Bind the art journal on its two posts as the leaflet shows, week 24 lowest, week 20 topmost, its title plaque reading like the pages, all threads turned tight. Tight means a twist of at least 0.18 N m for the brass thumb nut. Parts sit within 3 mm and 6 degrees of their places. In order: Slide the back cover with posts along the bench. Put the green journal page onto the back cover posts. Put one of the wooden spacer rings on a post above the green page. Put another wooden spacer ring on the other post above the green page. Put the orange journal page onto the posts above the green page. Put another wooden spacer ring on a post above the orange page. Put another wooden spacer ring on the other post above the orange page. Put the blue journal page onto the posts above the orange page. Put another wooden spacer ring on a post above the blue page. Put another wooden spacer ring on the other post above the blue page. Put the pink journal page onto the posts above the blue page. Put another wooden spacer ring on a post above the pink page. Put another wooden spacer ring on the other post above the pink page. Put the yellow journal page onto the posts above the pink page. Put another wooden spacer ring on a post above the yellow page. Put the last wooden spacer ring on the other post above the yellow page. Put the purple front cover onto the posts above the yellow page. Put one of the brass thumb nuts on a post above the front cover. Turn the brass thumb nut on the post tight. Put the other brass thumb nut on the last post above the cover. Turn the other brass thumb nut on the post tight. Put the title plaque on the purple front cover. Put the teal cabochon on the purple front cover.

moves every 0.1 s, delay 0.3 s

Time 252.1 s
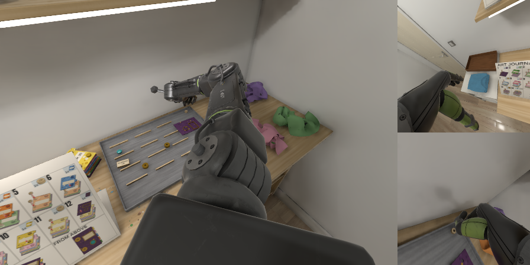C545 R479639442507598520531479593000t531555585i517550625m505545579r490540575l476540573e519561362 L371522207499600500597501474096t515512623i521394624m504394625r487393622l472396602e421516141 E425545

R504503506t498498499
R506507510
R508509513
R508510513
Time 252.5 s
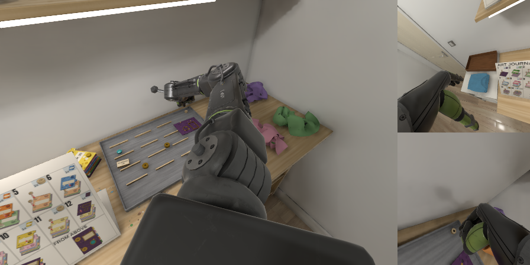C545 R479639442507598520531479593000t523545581i517549625m506544575r490540567l478538561e518562362 L371522207499600500597501474096t515512623i521394624m504394625r487393622l472396602e421516141 E425545

R506512510
R503513506
R502512502
R501509499
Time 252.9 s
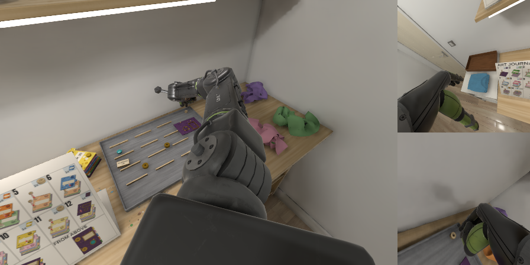C545 R482644448507598520531479593000t522544581i517548625m506544575r490540566l478538559e514566362 L371522207499600500597501474096t515512623i521394624m504394625r487393622l472396602e421516141 E425545

R501506498
R501502499
hold
R500499498
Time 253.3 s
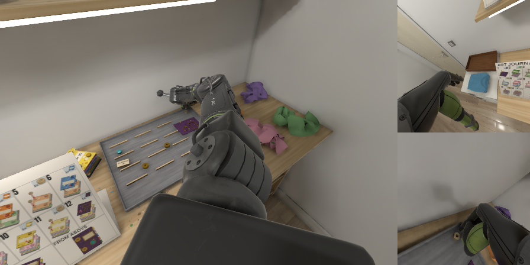C545 R483649449507598520531479593000t522544581i517548625m506544575r490540566l478538559e512570361 L371522207499600500597501474096t515512623i521394624m504394625r487393622l472396602e421516141 E425545

R499499496
R498498494
R497498493
R497498492
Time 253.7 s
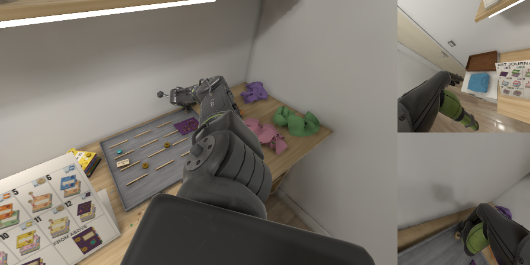C545 R482650449507598520531479593000t522544581i517548625m506544575r490540566l478538559e511570361 L371522207499600500597501474096t515512623i521394624m504394625r487393622l472396602e421516141 E425545

R498498492
R498498492
R497499492
R497499492
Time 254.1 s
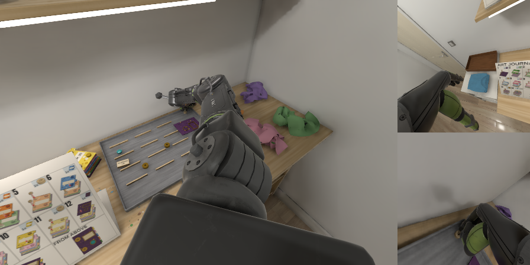C545 R481650446507598520531479593000t522544581i517548625m506544575r490540566l478538559e513569362 L371522207499600500597501474096t515512623i521394624m504394625r487393622l472396602e421516141 E425545

R497498492
R497498492
R498498494
R499497496
